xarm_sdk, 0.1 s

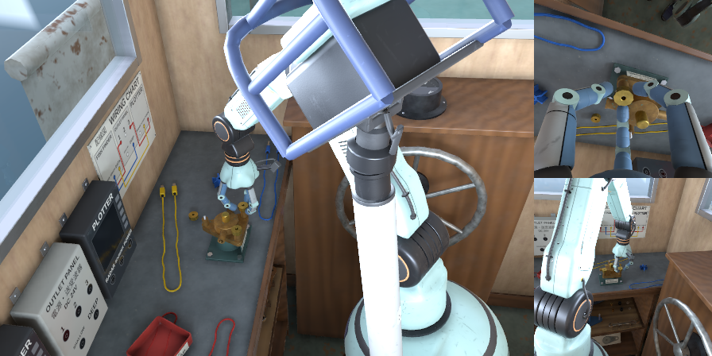R 416 -64 105, 0 1 -100, -19 98 1, 31, tips 0 -24 146, 20 12 146, -21 12 146. Base. Camera -201 651 1010, 45 -60 -66, -83 -56 -5
arm.set_servo_cartesian([416.1, -64.2, 105.2, 179.4, 0.0, -168.9])
arm.set_gripper_position(188)
arm.move_thumb(0.0, -23.9, 146.5)
arm.move_index(20.1, 11.6, 146.3)
arm.move_middle(-20.9, 11.7, 146.5)
base.move(0.0, 0.0, 0.0)

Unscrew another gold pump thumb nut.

arm.set_servo_cartesian([416.2, -64.2, 105.2, 179.4, 0.0, -196.9])
arm.set_gripper_position(205)
arm.move_thumb(0.0, -25.4, 146.4)
arm.move_index(21.7, 11.8, 146.1)
arm.move_middle(-21.1, 12.0, 146.6)
base.move(-0.1, 0.2, 0.0)
